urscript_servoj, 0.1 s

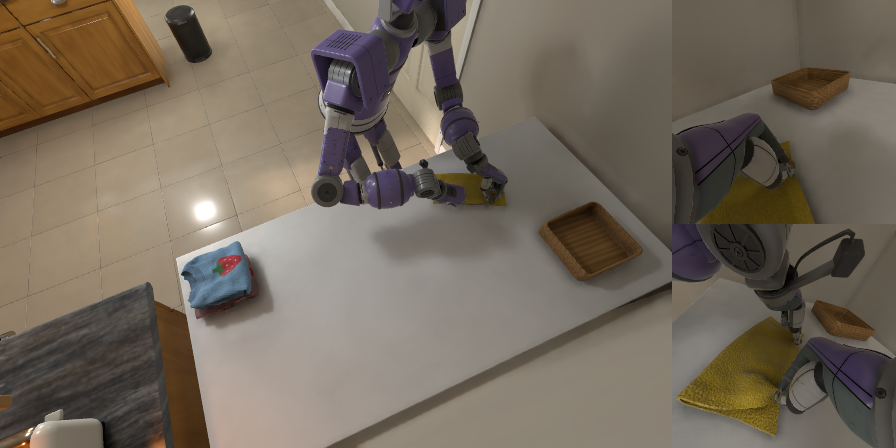R joints 34 46 -42 116 48 -52 13, 387 -93 820, -12 21 -97, 80 60 2, 0, tips 16 39 123, 16 55 124, 7 45 63, -11 44 55. L joints 39 8 -48 99 -20 -82 96, 498 -3 820, 29 -30 -91, -77 -64 -3, 0, tips 18 -41 123, 17 -57 124, 7 -45 63, -10 -43 56. Torso joints 468. Base. Camera 565 -756 1833, -37 30 -88, 75 66 -9
servoj([0.6015, 0.8069, -0.7265, 2.0304, 0.8370, -0.9007, 0.2305]) # right
rq_move(255) # right
set_thumb([0.016, 0.039, 0.123]) # right
set_index([0.016, 0.055, 0.124]) # right
set_middle([0.007, 0.045, 0.063]) # right
set_ring([-0.011, 0.044, 0.055]) # right
servoj([0.6771, 0.1381, -0.8344, 1.7258, -0.3569, -1.4228, 1.6764]) # left
rq_move(255) # left
set_thumb([0.018, -0.041, 0.123]) # left
set_index([0.017, -0.057, 0.124]) # left
set_middle([0.007, -0.045, 0.063]) # left
set_ring([-0.010, -0.043, 0.056]) # left
set_torso([0.468])
set_base([0.000, 0.000, 0.0000])

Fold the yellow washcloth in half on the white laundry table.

servoj([0.6033, 0.8112, -0.7290, 2.0263, 0.8494, -0.8951, 0.2158]) # right
set_thumb([0.018, 0.065, 0.112]) # right
set_index([0.021, 0.030, 0.112]) # right
servoj([0.6783, 0.1411, -0.8333, 1.7267, -0.3523, -1.4191, 1.6727]) # left
set_thumb([0.019, -0.068, 0.109]) # left
set_index([0.022, -0.029, 0.110]) # left
set_ring([-0.010, -0.042, 0.056]) # left
